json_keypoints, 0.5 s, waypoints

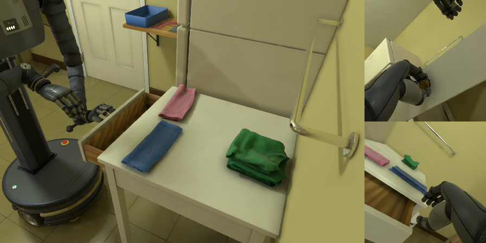R 449 -132 876, 50 -3 -87, 86 -7 50, 35, tips 14 22 124, 21 72 126, 4 72 125, -13 72 122, -27 74 109. L 446 54 712, 98 -4 -19, -19 0 -98, 9, tips 14 -38 123, 22 -63 126, 4 -62 125, -12 -56 122, -28 -58 109. Base. Camera 1050 -684 1422, -27 74 -61, 93 36 4
{"right": {"points": [389.3, -127.8, 980.0, 425.6, -130.2, 862.4, 472.9, -133.8, 889.9], "thumb": [14.4, 21.9, 124.4], "index": [21.0, 71.8, 125.6], "middle": [4.1, 71.7, 125.4], "ring": [-12.5, 72.3, 121.5], "little": [-27.0, 73.8, 109.5]}, "left": {"points": [328.5, 58.7, 734.3, 443.5, 53.7, 697.4, 449.0, 53.8, 726.2], "thumb": [14.4, -38.3, 122.6], "index": [21.6, -62.9, 125.7], "middle": [4.0, -62.4, 125.1], "ring": [-12.4, -56.2, 122.0], "little": [-27.6, -58.1, 109.5]}, "base": [0.0, 0.0, 0.000]}

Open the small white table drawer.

{"right": {"points": [387.6, -128.0, 980.9, 424.2, -130.4, 863.4, 471.3, -133.9, 890.9], "thumb": [14.7, 22.3, 124.5], "index": [20.9, 71.1, 125.6], "middle": [4.1, 71.8, 125.4], "ring": [-12.5, 71.9, 121.5], "little": [-27.1, 73.2, 109.5]}, "left": {"points": [299.3, 57.7, 730.6, 414.8, 51.7, 697.2, 418.8, 51.6, 717.4], "thumb": [19.3, -66.8, 108.4], "index": [19.9, -41.3, 117.8], "middle": [4.9, -52.6, 121.2], "ring": [-12.4, -55.8, 121.9], "little": [-27.5, -57.8, 109.5]}, "base": [0.2, 0.0, -0.001]}
